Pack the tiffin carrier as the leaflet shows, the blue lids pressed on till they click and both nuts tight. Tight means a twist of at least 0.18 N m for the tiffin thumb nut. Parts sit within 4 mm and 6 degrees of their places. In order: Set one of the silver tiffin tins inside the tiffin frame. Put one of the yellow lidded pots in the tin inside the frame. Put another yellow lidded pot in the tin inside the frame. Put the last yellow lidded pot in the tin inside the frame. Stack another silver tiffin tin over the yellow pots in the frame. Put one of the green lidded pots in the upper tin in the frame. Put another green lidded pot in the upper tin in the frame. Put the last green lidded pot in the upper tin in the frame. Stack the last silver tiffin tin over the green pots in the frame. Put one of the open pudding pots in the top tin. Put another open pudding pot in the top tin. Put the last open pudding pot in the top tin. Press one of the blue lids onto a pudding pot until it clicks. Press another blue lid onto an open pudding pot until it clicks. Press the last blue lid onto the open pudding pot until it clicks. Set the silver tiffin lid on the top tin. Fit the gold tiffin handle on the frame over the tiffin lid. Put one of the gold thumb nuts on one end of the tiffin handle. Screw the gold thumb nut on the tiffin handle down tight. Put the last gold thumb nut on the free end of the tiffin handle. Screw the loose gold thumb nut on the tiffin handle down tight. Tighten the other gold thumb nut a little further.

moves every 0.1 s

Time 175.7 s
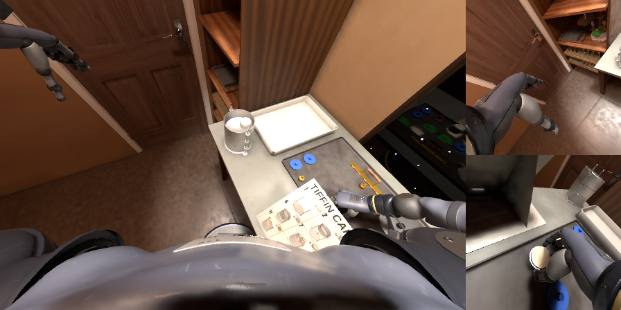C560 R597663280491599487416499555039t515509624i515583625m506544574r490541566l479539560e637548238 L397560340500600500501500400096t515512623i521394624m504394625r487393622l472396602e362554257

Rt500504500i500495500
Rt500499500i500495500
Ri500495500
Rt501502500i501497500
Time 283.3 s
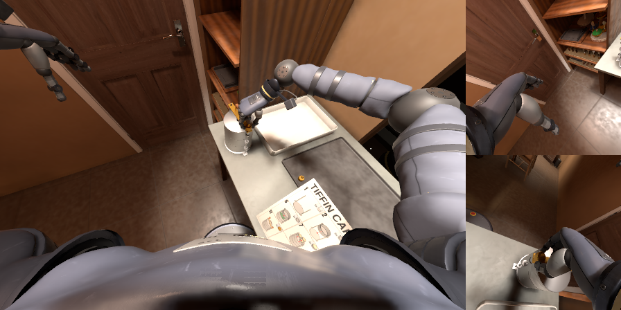C559 R513618352500600500402500480012t516527624i515563625m507545563r490543556l478541551e595558310 L398560340500600500501500400096t515512623i521394624m504394625r487393622l472396602e362554257

Rt500511497
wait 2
Rt501506498i501494498m500500501r500500501l500500501
Rt500496500i500504500m500500502r500499502l500499502
Rt499495500i502505500m500500503
Rt493497500i506503500m500500503r500499502l501499502
Rt487502500i512499500r500500502
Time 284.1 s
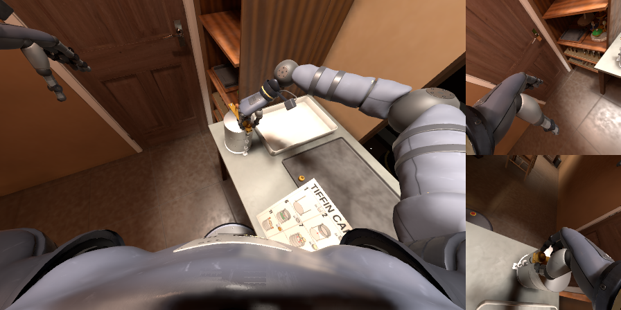C560 R513618352500600499402500480018t514523624i518567625m507545566r490542558l478540553e595558310 L397560340500600500501500400096t515512623i521394624m504394625r487393622l472396602e362554257

Rt485506500i514494500m500500502r500500502l501500502
Rt490508500i510493500
Rt498509500i502491499m500500502r500500501
Rt506512499i495488497r500500501l500500501
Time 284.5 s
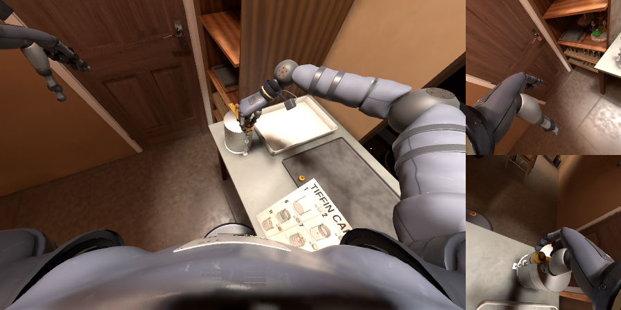C560 R513618352500600499402500480007t500531624i531560625m507545568r490542560l479540555e595558310 L397560340500600500501500400096t515512623i521394624m504394625r487393622l472396602e362554257

Rt510513499i493487497
Rt510508499i494491497
Rt510507499r500500501
Rt511507499i494492496m500500501
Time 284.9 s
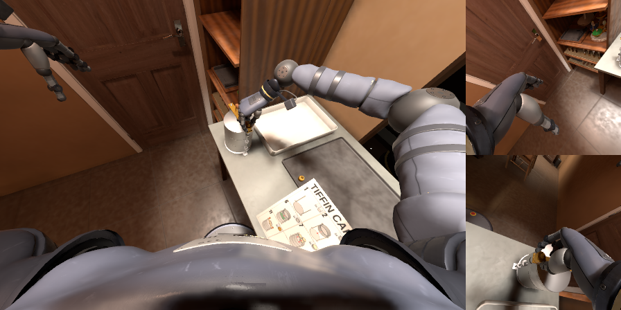C560 R513618352500600499402500480004t503533624i528558625m507545569r490542561l478540555e595558310 L398560340500600500501500400096t515512623i521394624m504394625r487393622l472396602e362554257

Rt511508498i494491496
Rt511509498i493491496
Rt512510497i494490496
Ri494490496
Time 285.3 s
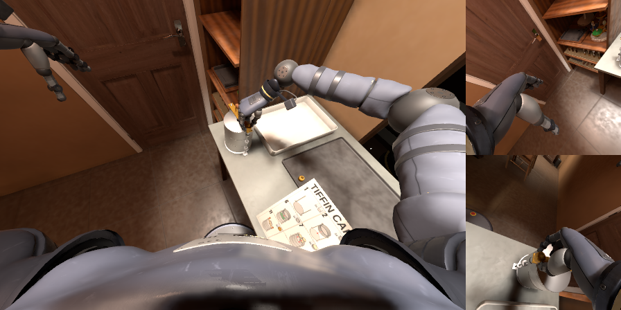C560 R513618352500600499402500480009t508529625i522561626m507545569r490542562l478540556e595558310 L398560340500600500501500400096t515512623i521394624m504394625r487393622l472396602e362554257

Rt511512496i496489496l500500501
Ri497488496
Rt504499499i497501499
Rt502496500i498504500
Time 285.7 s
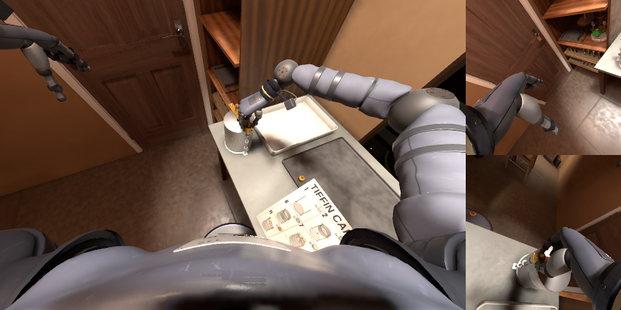C560 R513618352500600499402500480012t515527625i516563625m507545569r490542562l478540556e595558310 L398560340500600500501500400096t515512623i521394624m504394625r487393622l472396602e362554257

Rt500496500i499505500
Rt496497500i504503500
Rt489501500i510500500
Rt485505500i514495500
